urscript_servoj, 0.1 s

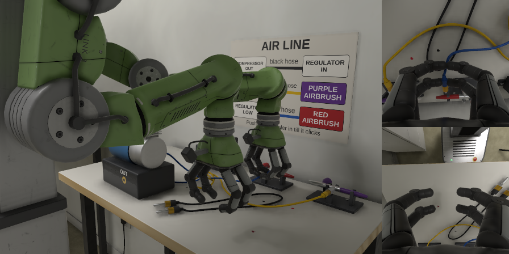R joints -1 -56 34 125 133 129 45, 215 -196 79, 0 0 -100, 1 100 0, 39, tips 18 -28 131, 18 28 130, -18 28 131, -18 -28 130. L joints -40 22 30 42 38 -113 -19, 479 -140 54, 0 0 -100, 11 99 0, 0, tips 18 8 131, 18 -5 130, -18 -12 129, -18 10 129. Torso joints 814. Base. Camera -239 -584 362, 68 70 -20, 72 -70 0
servoj([-0.0155, -0.9851, 0.5925, 2.1867, 2.3291, 2.2526, 0.7815]) # right
rq_move(175) # right
set_thumb([0.018, -0.028, 0.131]) # right
set_index([0.018, 0.028, 0.130]) # right
set_middle([-0.018, 0.028, 0.131]) # right
set_ring([-0.018, -0.028, 0.130]) # right
servoj([-0.7017, 0.3776, 0.5155, 0.7264, 0.6550, -1.9804, -0.3255]) # left
rq_move(255) # left
set_thumb([0.018, 0.008, 0.131]) # left
set_index([0.018, -0.005, 0.130]) # left
set_middle([-0.018, -0.012, 0.129]) # left
set_ring([-0.018, 0.010, 0.129]) # left
set_torso([0.814])
set_base([0.000, 0.000, 0.0000])

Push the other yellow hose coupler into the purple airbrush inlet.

servoj([-0.0128, -0.9847, 0.5929, 2.1859, 2.3296, 2.2526, 0.7792]) # right
rq_move(176) # right
set_thumb([0.018, -0.027, 0.131]) # right
set_index([0.018, 0.027, 0.130]) # right
set_middle([-0.018, 0.027, 0.130]) # right
set_ring([-0.018, -0.027, 0.130]) # right
servoj([-0.6991, 0.3562, 0.5284, 0.7397, 0.6586, -1.9876, -0.3240]) # left
set_thumb([0.019, -0.009, 0.117]) # left
set_index([0.018, 0.019, 0.109]) # left
set_middle([-0.018, 0.013, 0.112]) # left
set_ring([-0.018, -0.014, 0.112]) # left
set_base([0.000, 0.000, -0.0003])
